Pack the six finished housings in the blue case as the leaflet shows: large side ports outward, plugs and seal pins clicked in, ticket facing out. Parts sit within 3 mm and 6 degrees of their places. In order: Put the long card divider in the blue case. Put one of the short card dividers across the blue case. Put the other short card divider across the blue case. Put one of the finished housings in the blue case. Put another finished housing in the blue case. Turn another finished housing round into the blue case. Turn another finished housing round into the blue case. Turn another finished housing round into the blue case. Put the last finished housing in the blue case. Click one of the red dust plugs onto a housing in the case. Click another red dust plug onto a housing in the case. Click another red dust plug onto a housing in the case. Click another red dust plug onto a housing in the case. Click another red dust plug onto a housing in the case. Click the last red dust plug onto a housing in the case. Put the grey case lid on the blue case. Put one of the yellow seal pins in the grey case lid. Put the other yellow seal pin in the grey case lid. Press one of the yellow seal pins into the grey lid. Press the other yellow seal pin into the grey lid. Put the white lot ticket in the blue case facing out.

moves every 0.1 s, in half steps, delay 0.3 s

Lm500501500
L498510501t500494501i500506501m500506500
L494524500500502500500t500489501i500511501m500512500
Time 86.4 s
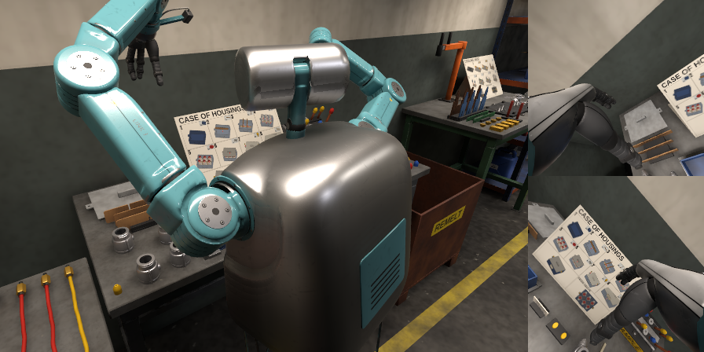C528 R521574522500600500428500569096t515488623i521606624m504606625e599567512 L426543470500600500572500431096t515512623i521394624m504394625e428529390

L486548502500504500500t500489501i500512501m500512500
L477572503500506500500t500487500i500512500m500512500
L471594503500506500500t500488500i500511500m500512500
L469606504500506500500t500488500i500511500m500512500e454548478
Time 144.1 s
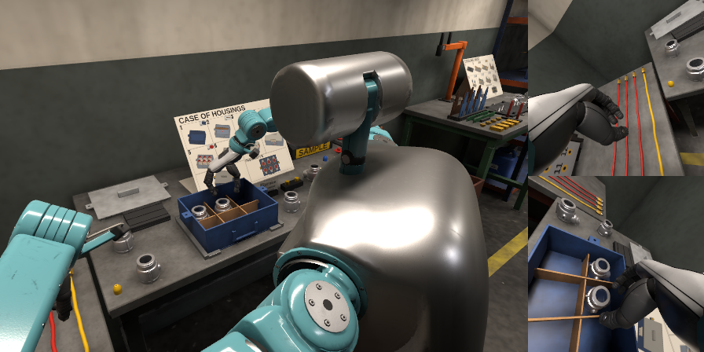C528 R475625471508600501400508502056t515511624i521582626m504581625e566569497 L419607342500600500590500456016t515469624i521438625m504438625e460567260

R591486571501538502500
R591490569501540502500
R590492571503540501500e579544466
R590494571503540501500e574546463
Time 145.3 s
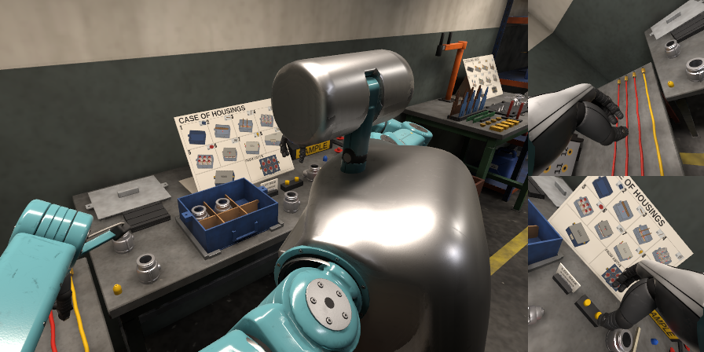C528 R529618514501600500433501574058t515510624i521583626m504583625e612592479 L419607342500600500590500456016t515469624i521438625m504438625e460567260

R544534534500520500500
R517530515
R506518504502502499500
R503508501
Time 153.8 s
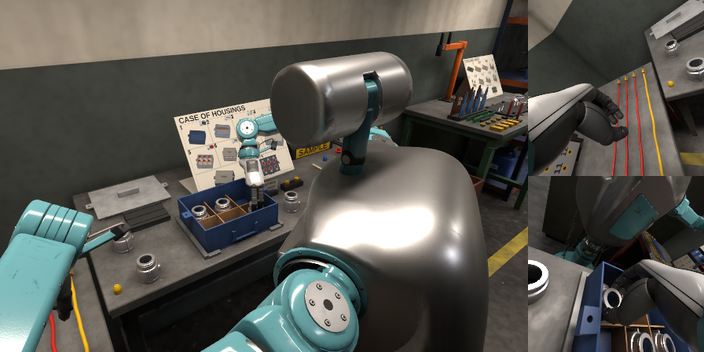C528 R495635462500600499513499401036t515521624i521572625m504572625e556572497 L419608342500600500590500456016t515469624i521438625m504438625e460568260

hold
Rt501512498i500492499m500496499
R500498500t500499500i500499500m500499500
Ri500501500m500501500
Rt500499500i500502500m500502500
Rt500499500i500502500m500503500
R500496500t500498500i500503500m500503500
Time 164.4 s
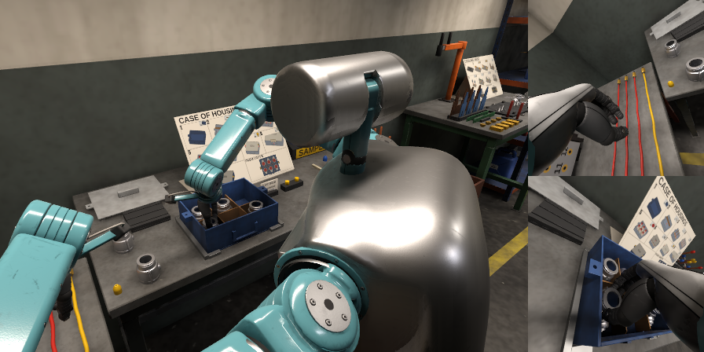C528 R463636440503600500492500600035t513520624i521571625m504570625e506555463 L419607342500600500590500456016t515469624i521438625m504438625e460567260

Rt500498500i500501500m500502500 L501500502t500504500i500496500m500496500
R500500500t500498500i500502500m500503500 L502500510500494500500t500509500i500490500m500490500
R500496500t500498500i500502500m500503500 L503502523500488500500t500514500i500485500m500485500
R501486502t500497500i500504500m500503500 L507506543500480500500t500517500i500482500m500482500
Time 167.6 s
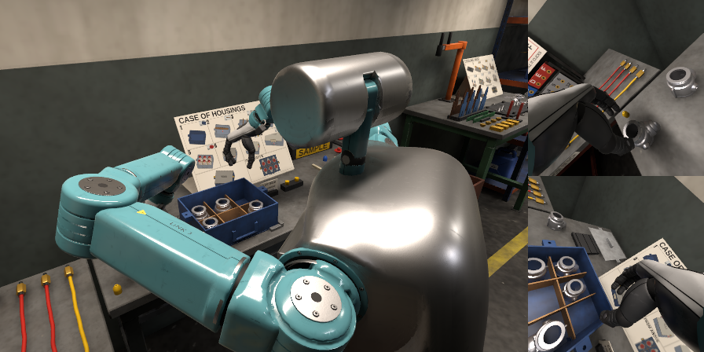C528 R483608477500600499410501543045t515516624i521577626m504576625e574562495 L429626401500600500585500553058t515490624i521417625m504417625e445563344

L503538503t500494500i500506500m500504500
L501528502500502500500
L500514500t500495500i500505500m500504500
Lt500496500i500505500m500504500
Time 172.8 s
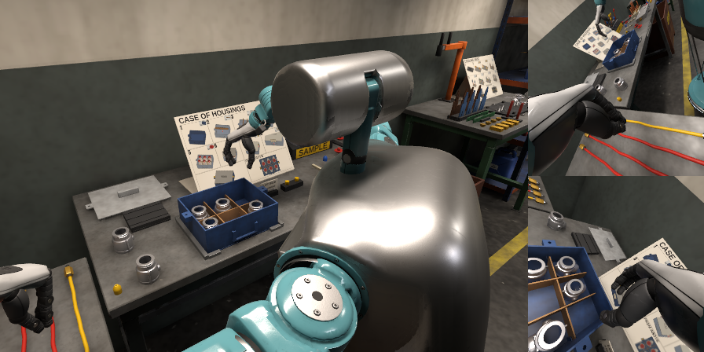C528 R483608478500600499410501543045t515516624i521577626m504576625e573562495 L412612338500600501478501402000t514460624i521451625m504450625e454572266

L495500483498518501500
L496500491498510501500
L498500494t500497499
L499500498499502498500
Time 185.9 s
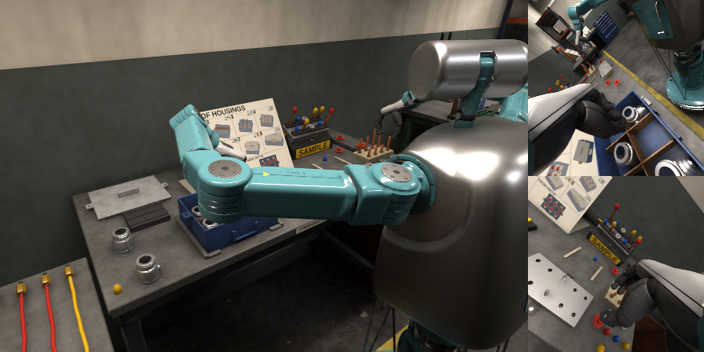C528 R616608541500600499443501582045t515516624i521577626m504576625e703562510 L480612451501600500418501443000t514460624i522451625m504450625e484572376

L478502479500468500500i499479497
L476502478500464500500m500488499
L476502478500462500500t500503500
L476500478500462500500i500499499
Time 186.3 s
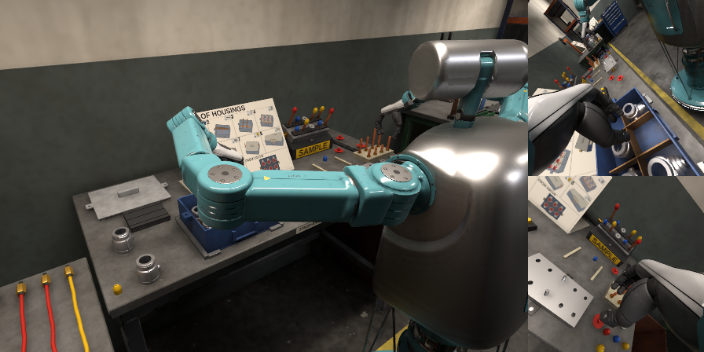C528 R616608540500600499443501582045t515516624i521577626m504576625e703562510 L477612448501600500427500432047t514486625i522422628m504426626e485573369

L475500476500462500500
L475502476500462500500t500499500i499501500
L476502478500462500500t501499500
L476502478500462500500t501499500
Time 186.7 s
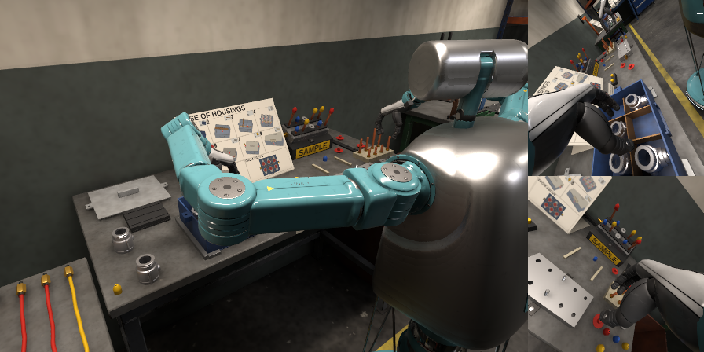C528 R616608541500600499443501582045t515516624i521577626m504576625e703562510 L472612443501600500449500414060t514491624i522416626m504417625e487575360

L476502478500462500500
L478502477500462500500
L477502475500462500500
L475502476500462500500
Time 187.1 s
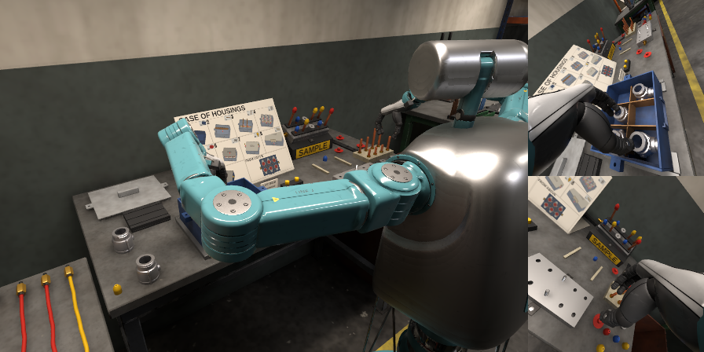C528 R616608541500600499443501582045t515516624i521577626m504576625e703562510 L468613439501600500471500404059t515491624i521416626m504417625e489576355

L476502478500462500500
L476504478500464500500
L476504478498464501500
L475502476499462503500
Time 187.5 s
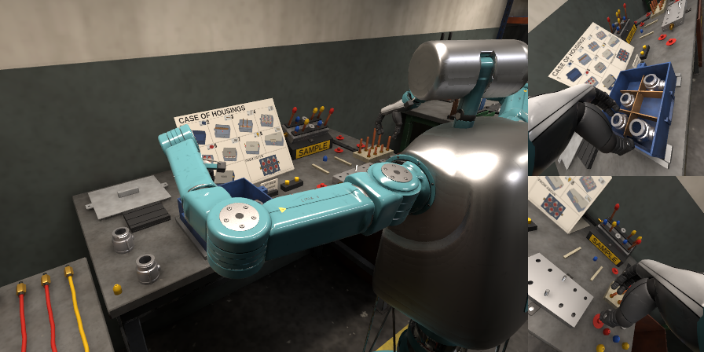C528 R616608540500600499443501582045t515516624i521577626m504576625e703562510 L463613434501600500499500400059t515490624i521417626m504417625e492577348

L476502478501462502500
L476504478500462500500
L476504478500462500500
L475504476500462500500
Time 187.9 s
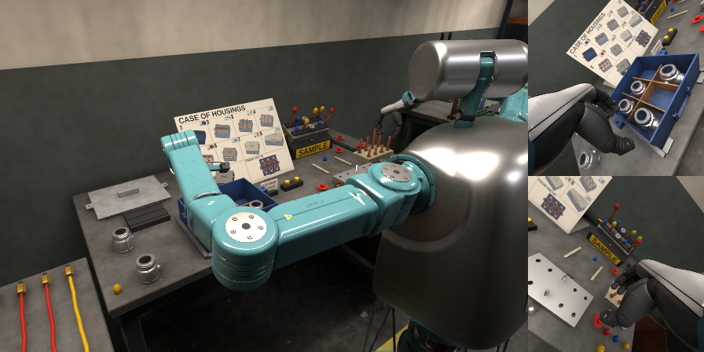C528 R616608541500600499443501582045t515516624i521577626m504576625e703562510 L457614429500600500526500403059t515490624i521417626m504417625e495578344

L477504475500462500500
L478504477500462500500
L476504478498462501500e502508495
L476504478498462501500
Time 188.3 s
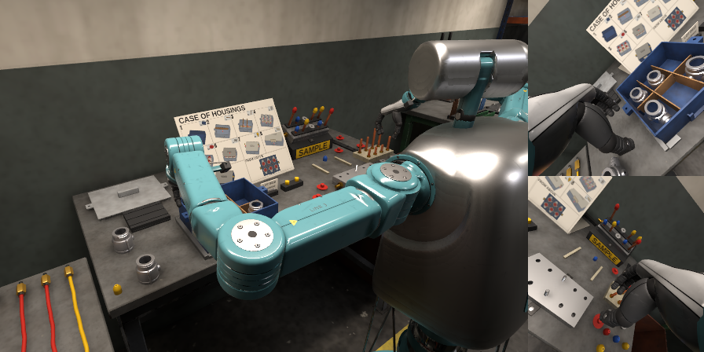C528 R616608541500600499443501582045t515516624i521577626m504576625e703562510 L452614424500600500552500414059t515490624i521417626m504417625e497579340

L476504478500464500500
L476504478500464500500
L475506476500462500500
L476506478500462500500
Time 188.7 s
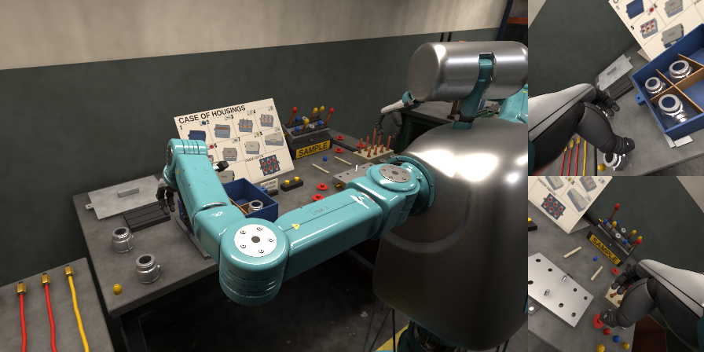C528 R616608541500600499443501582045t515516624i521577626m504576625e703563510 L447615419500600500576500434059t515490624i521417626m504417625e498580339

L476506478498462501500
L476506478499462503500
L476508478501462502500
L475510476500462500500
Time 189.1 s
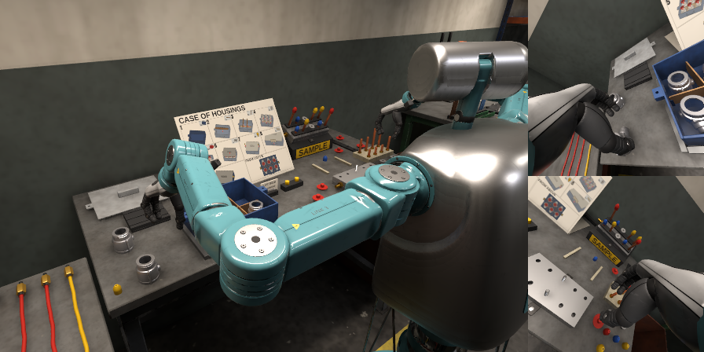C528 R616608541500600499443501582045t515516624i521577626m504576625e703563510 L442617414501600500590500457059t515490624i521417626m504417625e498580340

L475510476500462500500
L476510478500462500500
L476512478498464501500
L476516478498464501500
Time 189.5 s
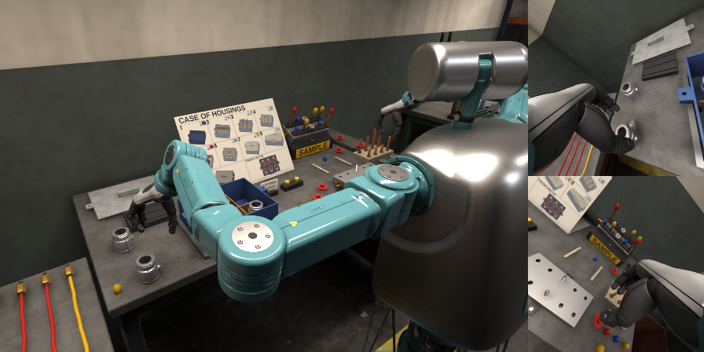C528 R616608540500600499443501582045t515516624i521577626m504576625e703563510 L437618409500600501598500481059t515490624i521417626m504417625e497580341

L478520479500466500500
L482522482500470500500
L488526487500480500500
L494528496500490500500
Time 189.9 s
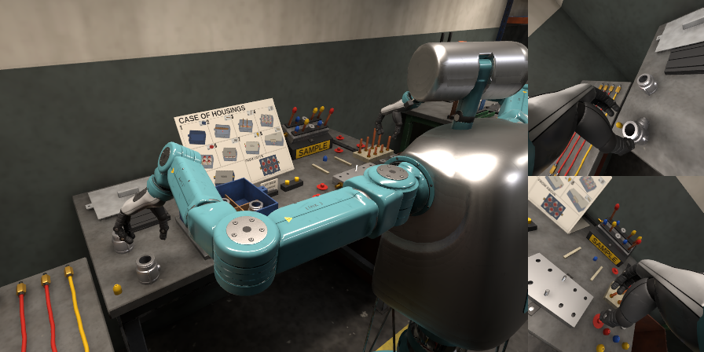C528 R616608541500600499443501582045t515516624i521577626m504576625e703563510 L431621404500600500599500511059t515490624i521417626m504417625e494579344

L497518499
hold
hold
L503510501
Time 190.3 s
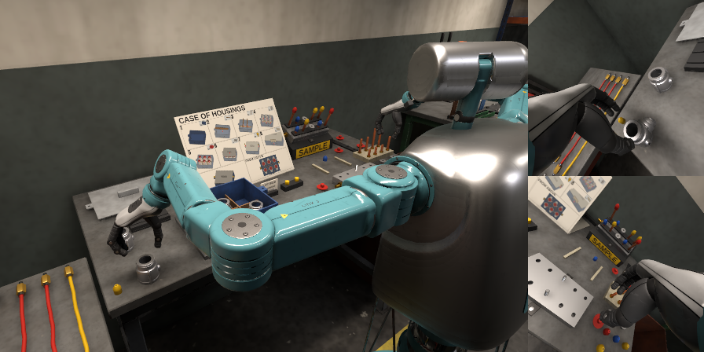C528 R616608541500600499443501582045t515516624i521577626m504576625e703563510 L429626402500600501597500524059t515490624i521417626m504417625e494580346

L504520500498502501500
L504534500
L503540501t500497500i500502500m500503500
L501538502t500495500i500505500m500505500
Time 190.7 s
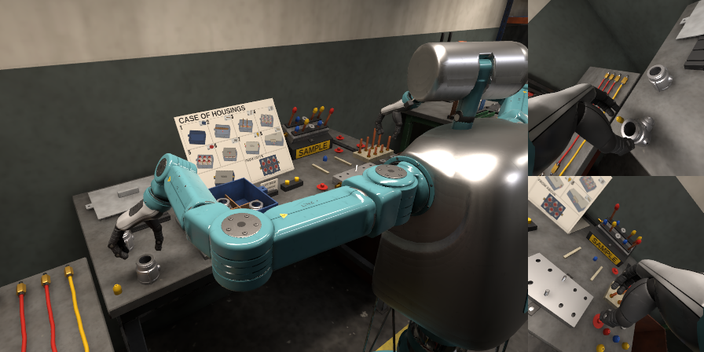C528 R616608541500600499443501582045t515516624i521577626m504576625e703563510 L429629402500600500597500523059t515490624i521417626m504417625e494580346

L500526500t500495500
L500514500t500495500i500505500m500505500
Lt500496500i500505500m500505500
Lt500496500i500506500m500505500
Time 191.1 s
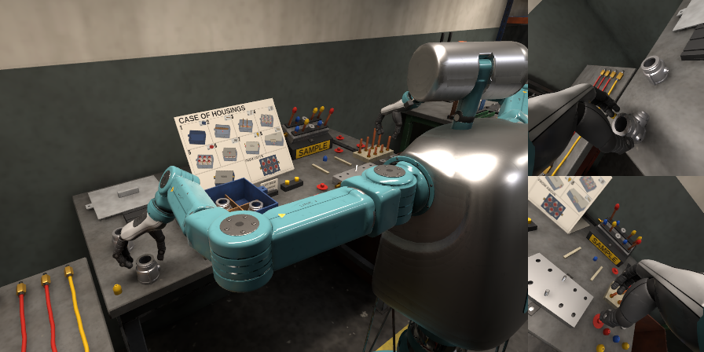C528 R616608541500600499443501582045t515516624i521577626m504576625e703563510 L430636402500600500597500523053t515487624i521419626m504420625e494580346

Lt500496500i500506500m500505500
Lt500496500i500506500m500505500
Lt499500500i500501500m500505500
Lt500496499i500504499m500501499
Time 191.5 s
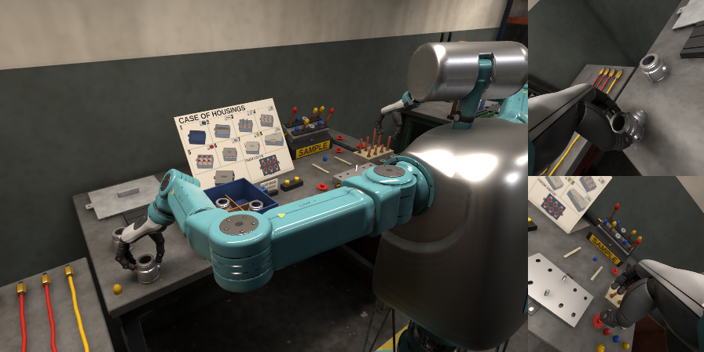C528 R616608541500600499443501582045t515516624i521577626m504576625e703563510 L430637402500600500597500523041t515482624i521426626m504427625e494581346

Lt501487498i500509498m501503499
Lt502478495i500514496m501505497
Lm501506498
Lt502478495i499515496m500507498
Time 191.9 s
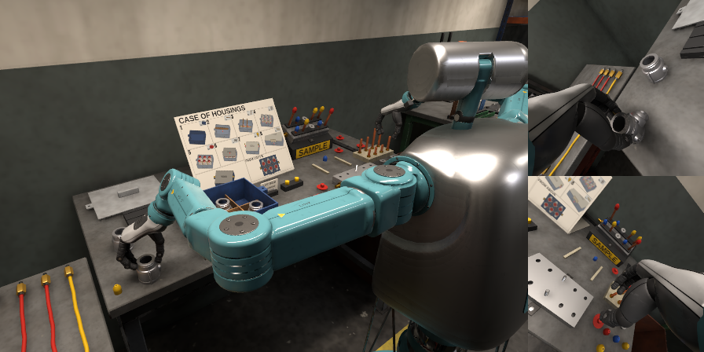C528 R616608541500600499443501582045t515516624i521577626m504576625e703563510 L430637402500600500597500523038t515482624i521428625m504429625e494581346

hold
Lm500507498
L500492500t502477494i499516496
L500478500
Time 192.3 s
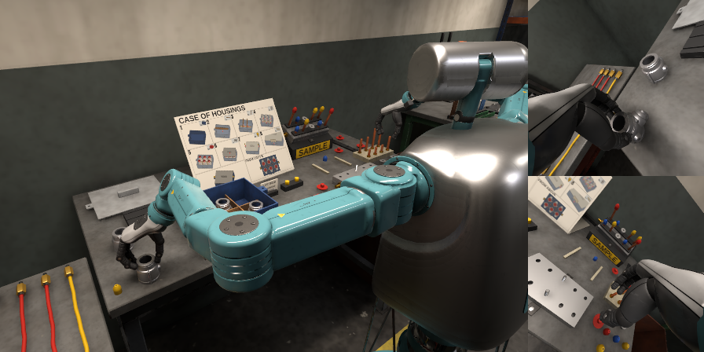C528 R616608541500600499443501582045t515516624i521577626m504576625e703563510 L430637402500600500597500523036t515480624i522429625m504429625e494581346

L500458500t502476494m500507498
L500436500
L504428505500506500500
L511436511500520500500
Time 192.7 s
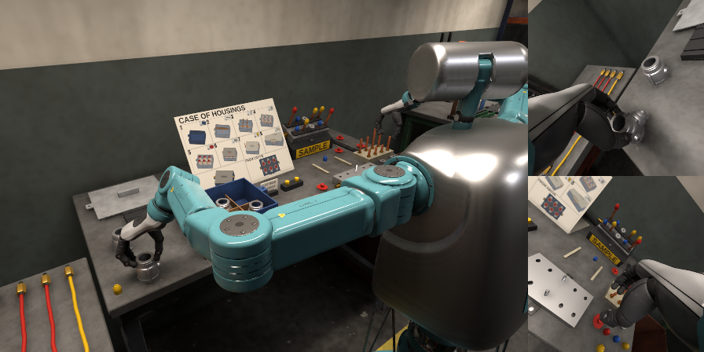C528 R616608541500600499443501582045t515516624i521577626m504576625e703563510 L430632402500600500597500523036t515480624i521429625m504429625e494580346

L518452517500530500500
L521468520500536500500
L522478521500538500500
L522484521500538500500
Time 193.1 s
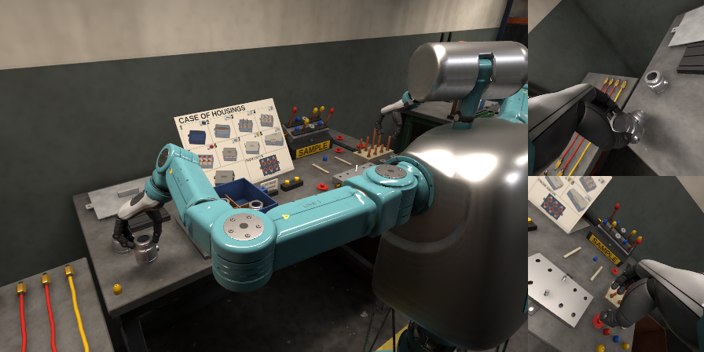C528 R616608541500600499443501582045t515516624i521577626m504576625e703563510 L432619404500600500599500511036t515480624i521429625m503430625e495579344

L522484521500538500500
L522486521500538500500
L522488521499538498500
L522488521499538498500
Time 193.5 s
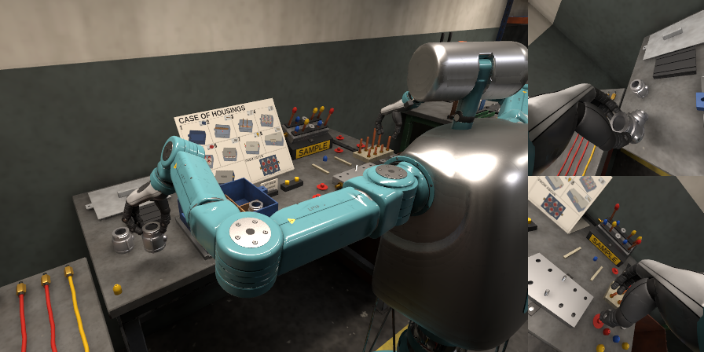C528 R616608541500600499443501582045t515516624i521577626m504576625e703563510 L436615408499600500599500483036t515480624i521429625m503430625e497579341

L521488520502538499500
L521490520502538499500
L522490521500538500500
L522490521500538500500
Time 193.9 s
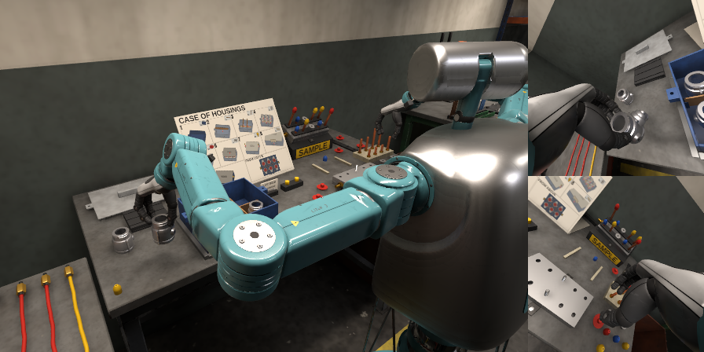C528 R616608541500600499443501582045t515516624i521577626m504576625e703563510 L441613413500600499590500456036t515480624i521429625m503430625e498579340

L522490521502538499500
L521492520502538499500
L522492521500538500500
L522492521500538500500
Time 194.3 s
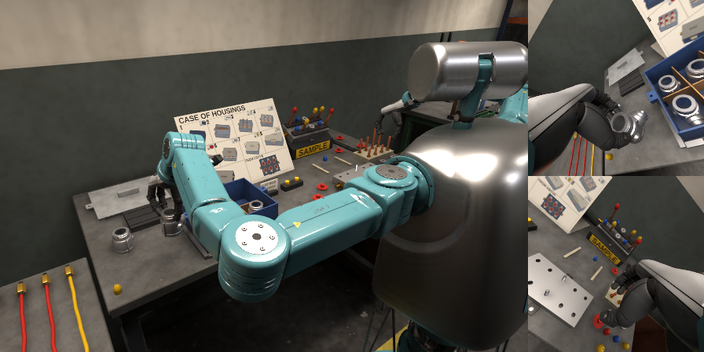C528 R616608541500600499443501582045t515516624i521577626m504576625e703563510 L445611417500600499577500436036t515480624i521429625m503430625e498578339

L522492521499536498500
L521492520499536498500
L522494521500538500500
L522494521500538500500
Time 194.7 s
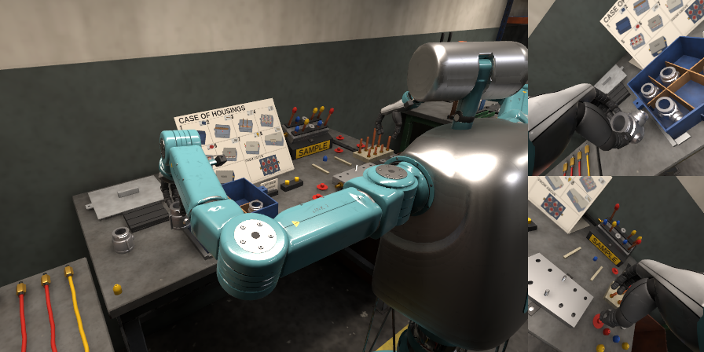C528 R616608541500600499443501582045t515516624i521577626m504576625e703563510 L450610422500600500553500416036t515480624i521429625m503430625e497578341

L522494521502538499500
L522494521502538499500
L522496521500538500500
L522496521499538498500
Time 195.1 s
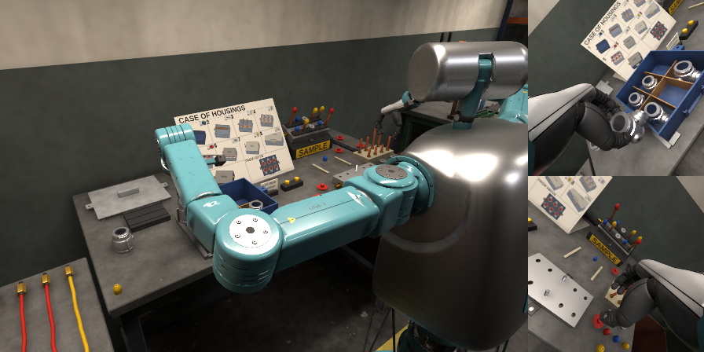C528 R616608541500600499443501582045t515516624i521577626m504576625e703563510 L454608426500600500532500405036t515480624i521429625m503430625e495578343

L522494521499538498500
L521494520500538500500
L521496520500538500500
L522496521500538500500
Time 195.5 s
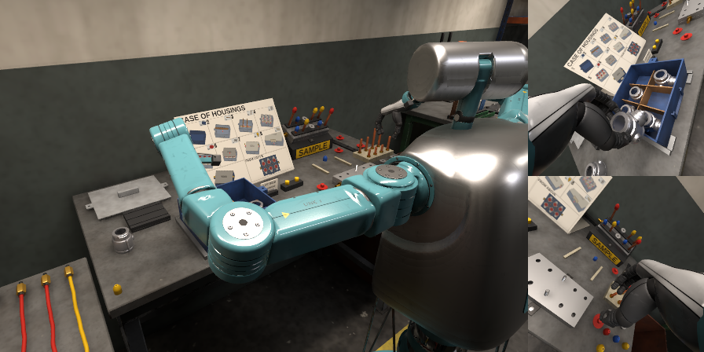C528 R616608541500600499443501582045t515516624i521577626m504576625e703563510 L459607431500600500500500400036t515480624i521429625m503430625e492578349

L522496521500538500500e486492529
L522498521500536500500e486492529
L522498521500536500500e488492533
L520498522500538500500e487496538
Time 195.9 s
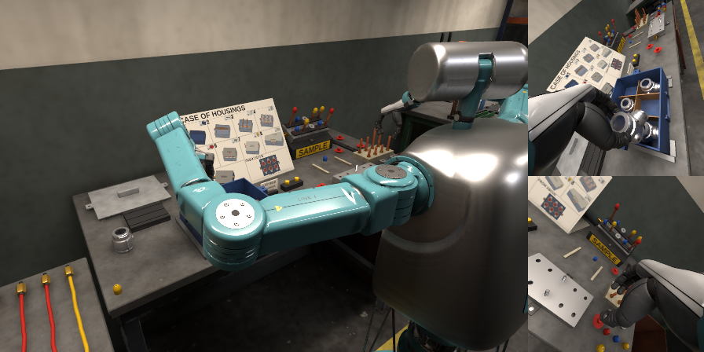C528 R616608541500600499443501582045t515516624i521577626m504576625e703563510 L463607435500600500473500404036t515480624i521429625m503430625e489577355

L522496521500538500500e486492540
L523500519499538498500
L522500521500538500500
L522500521500538500500
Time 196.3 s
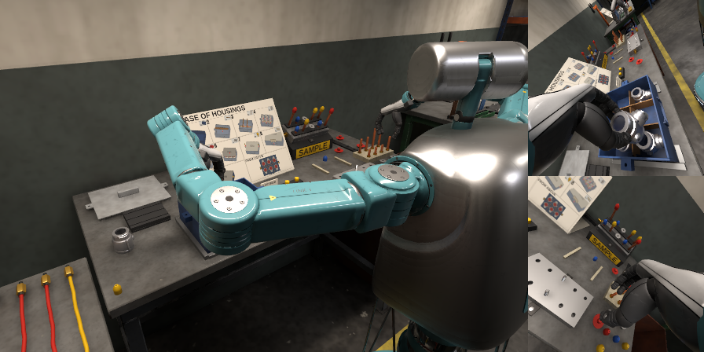C528 R616608541500600499443501582045t515516624i521577626m504576625e703563510 L467606439500600500451500413036t515480624i521429625m503430625e487576360

L522500521500538500500t503476494i499517496
L522502521500538500500
L522504521498538501500
L521506520498538501500
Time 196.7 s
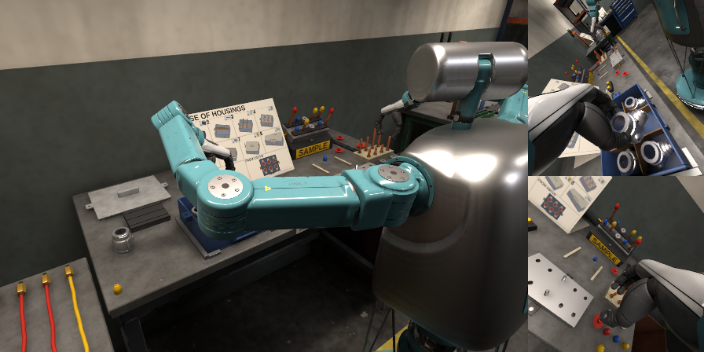C528 R616608541500600499443501582045t515516624i521577626m504576625e703563510 L472606444500600500428500430036t515480624i521429625m503430625e485575368

L521510520500536500500
L518514518500532500500
L514518514500524500500
L507524508500514500500
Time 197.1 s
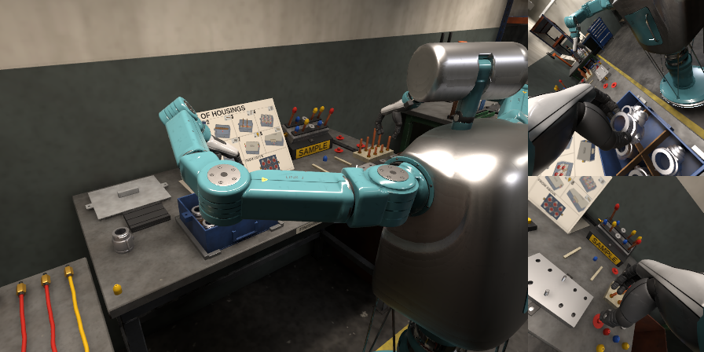C528 R616608541500600499443501582045t515516624i521577626m504576625e703563510 L477608449500600500410500456036t515480624i521429626m503430625e484575380

L503522503
hold
L500502500
L500500500500500500500
